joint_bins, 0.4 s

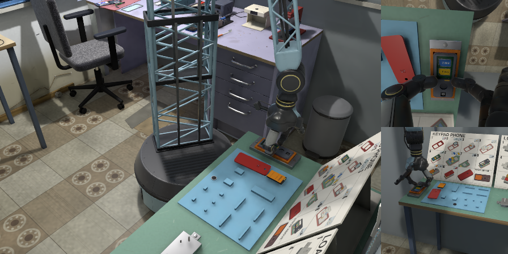R joints -4 72 13 100 127 -15 115, 643 156 30, 0 0 -100, -58 82 1, 28, tips 0 -26 157, 30 125 157, 0 25 159, -30 125 157. Torso joints 790. Camera 1421 -356 798, -77 20 -61, 26 97 0

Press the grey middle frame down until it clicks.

127 130 127 126 127 129 128 42 128 129 127 128 123 132 128 127 127 128 122 133 128
